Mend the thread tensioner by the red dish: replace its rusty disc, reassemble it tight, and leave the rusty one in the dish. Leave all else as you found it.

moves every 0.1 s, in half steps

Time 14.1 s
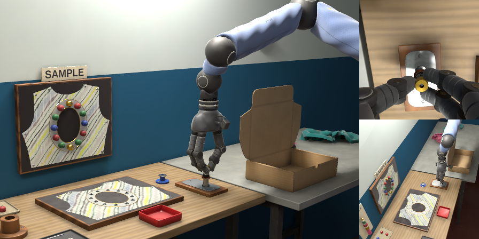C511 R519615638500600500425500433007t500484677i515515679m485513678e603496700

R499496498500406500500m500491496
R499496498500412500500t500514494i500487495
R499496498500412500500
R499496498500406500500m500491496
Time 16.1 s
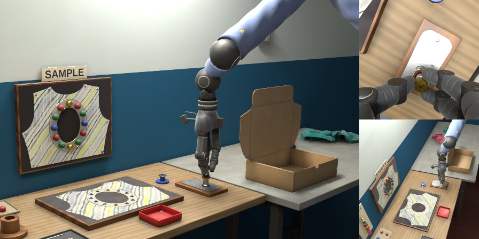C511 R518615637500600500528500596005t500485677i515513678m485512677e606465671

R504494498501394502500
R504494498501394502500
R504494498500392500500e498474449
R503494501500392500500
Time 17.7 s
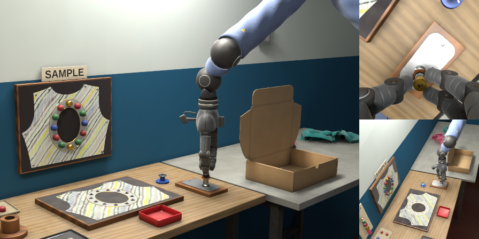C511 R518615637500600499527501596016t500480677i515519679m485517678e606465672

R498500496502606499500
R498498496502604499500t500500499m500501500
R499498498500602500500i500500499m500501500
R500498500500602500500e494536537
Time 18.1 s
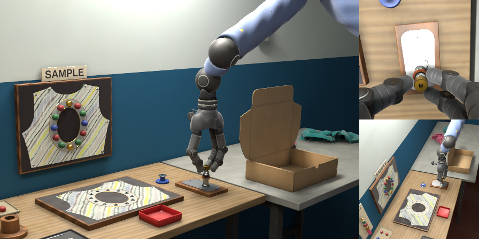C511 R518615637500600500586500550017t500480677i515519678m485518678e606472680

R501498502500602500500
R500498500502602499500m500501500
R500500500502602499500e493536529
R500498500500602500500
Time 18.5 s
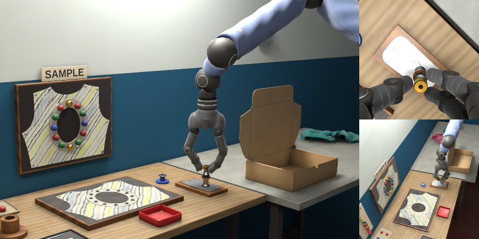C511 R518615638500600500597500477017t500480676i515519678m485519678e605479687

R502498499500602500500
R503498501502602499500e493536526
R504500498502602499500
R503498496500602500500e493534522
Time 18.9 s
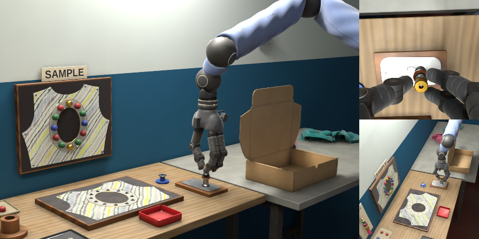C511 R518615638500600500555500416017t500480676i515519678m485519678e604486694

R504500498500602500500
R503498501500600500500e495532521
R504498498500600500500
R503496496502598499500
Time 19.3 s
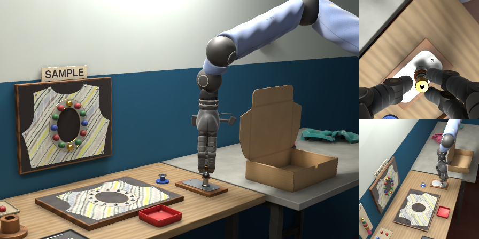C511 R519615639499600500484500401017t500480676i515519678m485519678e604492699

R503500496502598499500e495532516
R503498496500598500500
R503498496500598500500e497530515
R503498496500598500500
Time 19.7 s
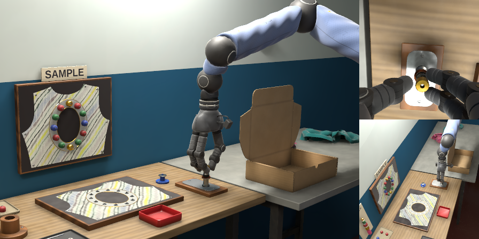C511 R519615639500600500422500437017t500480676i515519678m485519678e603499702

R502498495500596500500
R502500495500596500500e492530511
R500498496500598500500
R500498496500598500500e493528508
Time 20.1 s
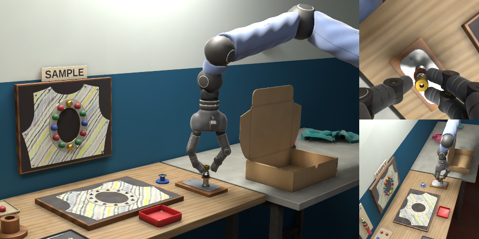C511 R519615638500600500400500495017t500480676i515519678m485519678e602504704

R500498496500590500500
R501496497500558500500
hold
R501498497
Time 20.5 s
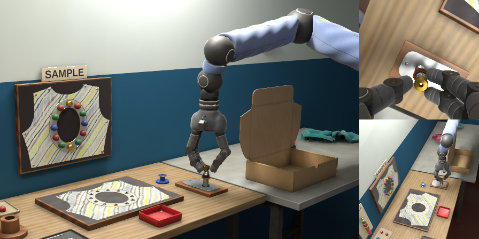C511 R519615638500600500408500538017t500480676i515519678m485519678e602508706

hold
Rt500504500i500496500m500496500
R501498497502496499500t500505500e499488494
R501498497502486499500i500496500m500496500e501470486
R501496497500456500500t500505500i500495500m500495500e506458481
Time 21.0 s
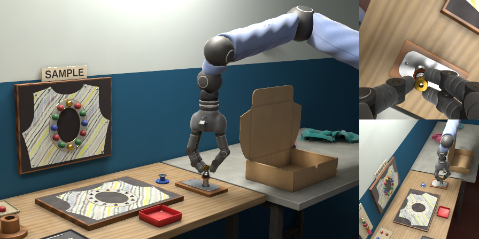C511 R519615638500600500406500534010t500483677i515516678m485516678e602505704

R502496499500426500500t500499500i500501500
R501498502500408500500t500499500m500495500e505472488
R500498500500402500500t500504499i500497499m500499500
R499496498500402500500t500510496i500491497m500497498e502474487
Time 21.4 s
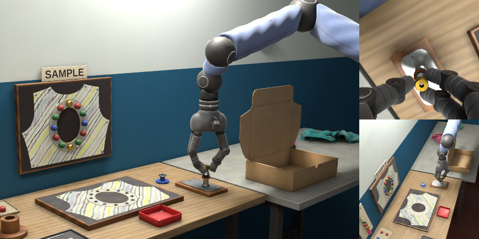C511 R519615638500600500404500472009t500483677i515517678m485512678e603497701

R500496500500404500500t500515494i500488496m500493496
R499496498500404500500t500515494i500488496m500491496e504474486
R499496498500406500500t500514494i500488496
R501496497500410500500e501490493
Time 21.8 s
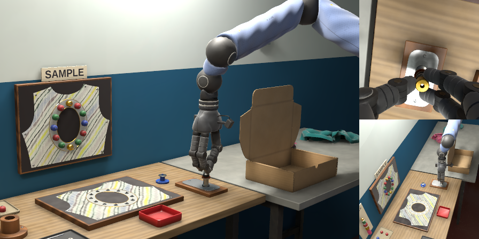C511 R519615639500600500445500417005t500486676i515515678m485511677e604491697

R500496496500410500500
R500496496500406500500
R500494496500400500500e500474479
R500494496500398500500
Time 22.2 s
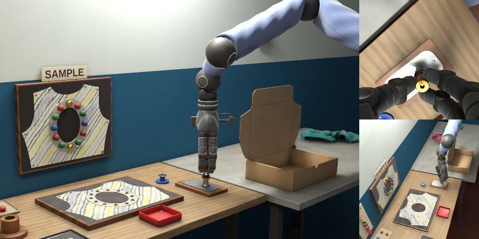C511 R518615639500600500511500401005t500485676i515515678m485511677e604487695

R502496495500396500500e500470475
R502496495500398500500
R502494495500398500500e501468472
R503494496500398500500
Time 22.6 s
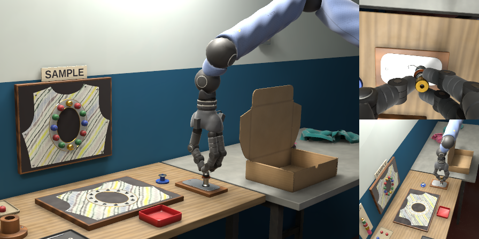C511 R517615638500600500577500436005t500485676i515514678m485510677e605480689

R504494495500398500500
R504494495500396500500e501468468
R503494496500398500500
R503494496500398500500
